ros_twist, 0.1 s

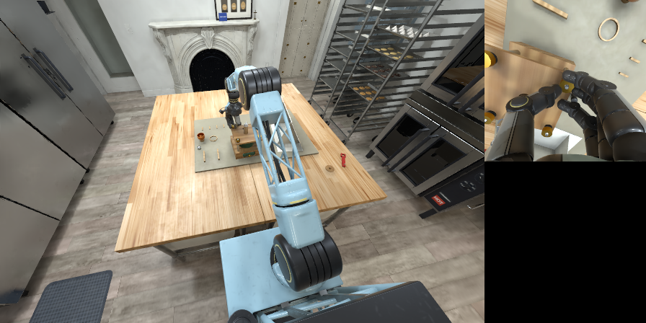R 914 37 1087, 0 0 -100, 95 31 0, 16, tips 0 -18 175, 30 3 177, 0 21 178, -30 -5 172. Base. Camera 14 187 1791, 62 -14 -77, -22 -98 0

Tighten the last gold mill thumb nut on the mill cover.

twist: {linear: {x: -0.018, y: -0.002, z: 0.000}, angular: {x: -0.03, y: 0.02, z: -1.70}}
gripper: {position: 0.002}
thumb: {thumb_x: 0.000, thumb_y: 0.000, thumb_z: 0.000}
index: {index_x: 0.000, index_y: 0.000, index_z: 0.000}
middle: {middle_x: 0.000, middle_y: 0.000, middle_z: 0.000}
ring: {ring_x: 0.000, ring_y: 0.000, ring_z: 0.000}
cmd_vel: {linear: {x: 0.000, y: 0.000}, angular: {z: 0.00}}
